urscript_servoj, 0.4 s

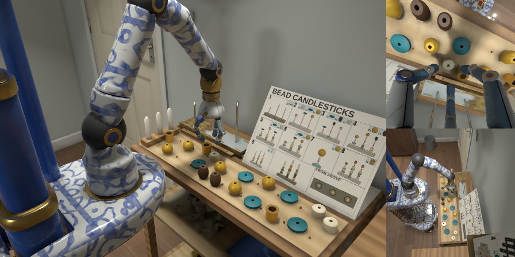R joints 5 23 6 118 -4 39 -78, 455 5 115, 0 0 -100, 14 99 0, 46, tips 0 -35 146, 25 15 146, -25 15 146. Torso joints 501. Base. Camera -252 -702 688, 58 66 -47, 74 -67 -4
servoj([0.0806, 0.4065, 0.1067, 2.0654, -0.0647, 0.6760, -1.3577])
rq_move(172)
set_thumb([0.000, -0.035, 0.146])
set_index([0.025, 0.015, 0.146])
set_middle([-0.025, 0.015, 0.146])
set_torso([0.501])
set_base([0.000, 0.000, 0.0000])

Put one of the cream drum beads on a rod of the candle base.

servoj([0.0718, 0.4990, 0.0912, 2.0458, -0.0784, 0.5972, -1.3284])
rq_move(178)
set_thumb([0.000, -0.031, 0.146])
